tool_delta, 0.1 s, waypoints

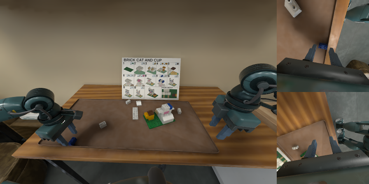R 291 309 201, 0 100 0, -15 0 -99, 42. L -299 390 217, 0 100 0, -14 0 -99, 43. Base. Camera 441, 0 57 82, 100 0 0

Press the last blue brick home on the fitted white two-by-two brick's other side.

R500500500499501498500 L500500500500500500500 B500500500
